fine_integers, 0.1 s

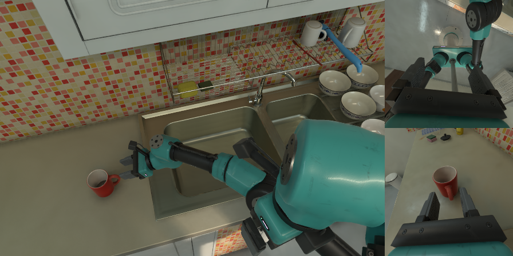R 865 182 970, 44 83 -34, 88 -47 0, 45. L 364 46 1427, 0 0 -100, -19 -98 0, 94. Camera 341 208 1838, 50 -31 -81, -57 -82 -3
86520,18205,97040,-18609,-11267,-13135,4531,36413,4570,142657,-31268,3018,-19,9400

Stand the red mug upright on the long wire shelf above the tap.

86268,19516,93940,-18539,-11336,-13086,6731,36418,4570,142656,-31270,3018,-16,9400
